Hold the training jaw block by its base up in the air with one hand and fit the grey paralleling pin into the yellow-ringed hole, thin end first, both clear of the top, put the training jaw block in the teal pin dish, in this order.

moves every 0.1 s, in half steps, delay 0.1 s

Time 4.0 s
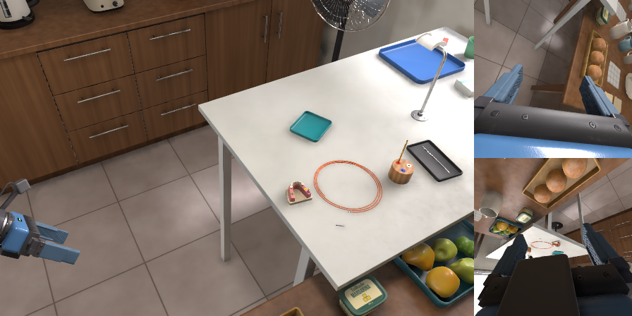C545 R511665297519585549402513515094e439644225 L416691371571569514555458428094e345649288

hold
B501502500
B503508499
B506515497
B509522495
B513530494
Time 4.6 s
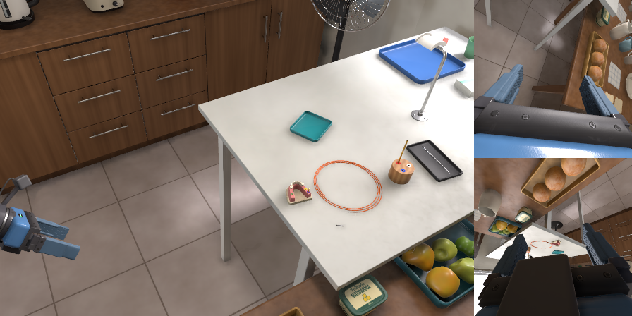C545 R510665299519585549402513516094e438644229 L416690374571569514555458428094e344649292

R498500508 B516537494
B518542493
B520547491
B522552490
B523556489
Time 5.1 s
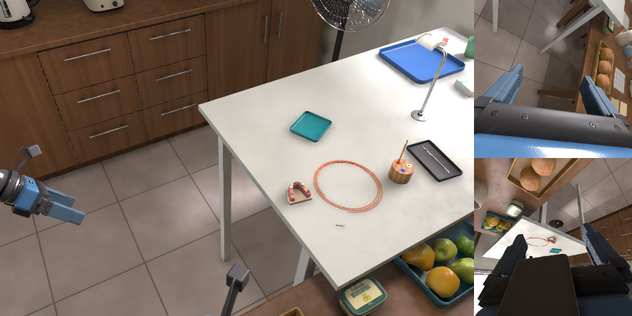C545 R505665320520585549403513518094e431644249 L413691397571569511553458426094e339649315

L499500502 B525559489
B526561489
B527562489
B527563488
B527563488
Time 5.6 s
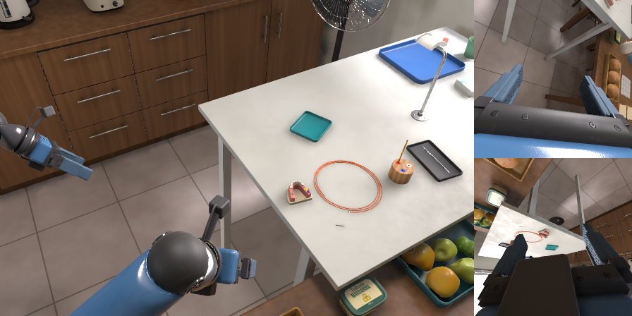C545 R498665350523585548403513523094e422644281 L409691431572569508549458424094e332649350

B526562488
B525559489
B524556490
B522553490
B520548491
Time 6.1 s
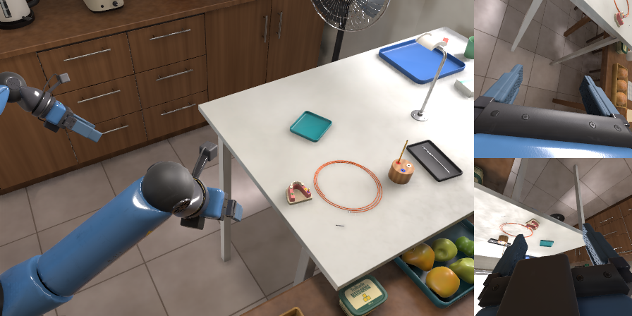C545 R493665379525585546405513527094e413644314 L407691464572569505546458422094e327649387

B518542492
B516536493
B513531494
B510524496
B506516497
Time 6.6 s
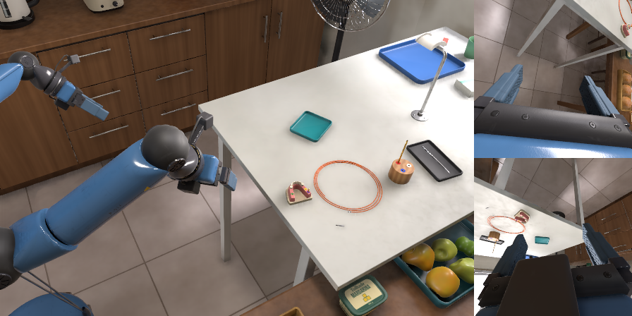C545 R490665397526585546405513530094e409644336 L407691485572569503544458421094e324649412

B503509498
B502503499
B504500499
B507501498
B511502497
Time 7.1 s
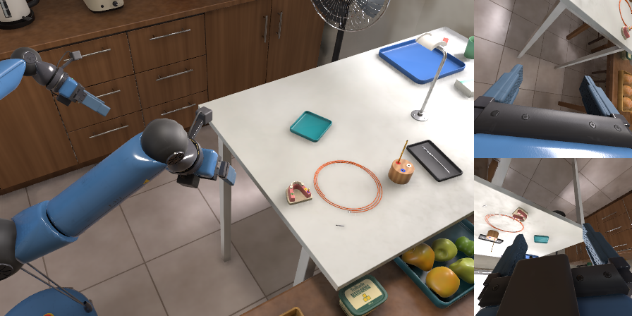C545 R490665399526585546406513530094e408644341 L408690487572569503543458420094e325649417

B516503495
B520504494
B523505493
B526504492
B529505491
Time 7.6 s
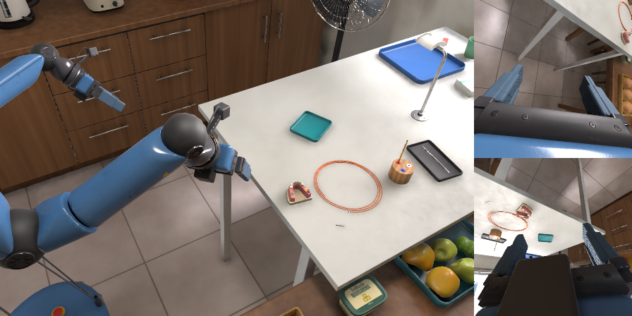C545 R499665404527585545406513532094e415644345 L419691493572569501541458419094e333649424

B531505490
B533506489
B535506489
B536507489
B537506489
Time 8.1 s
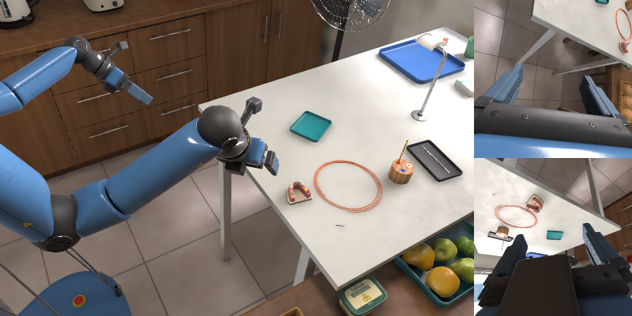C545 R515665409529585544408513536094e428644354 L439691502572569498538458418094e349649436

B537506488
B537506488
B536507488
B535507489
B534506490
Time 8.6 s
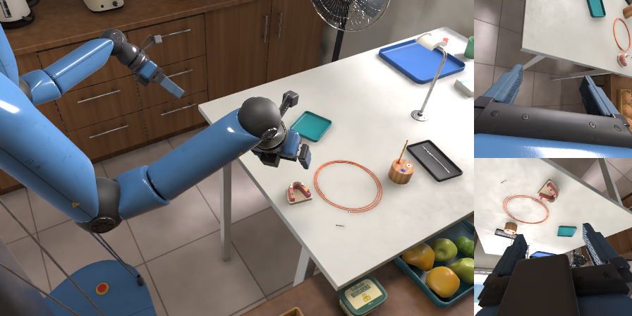C545 R533665414531585543409513540094e443644363 L461691510572569495534458416094e368649449

B532505490
B529505490
B526505492
B524504493
B521504494
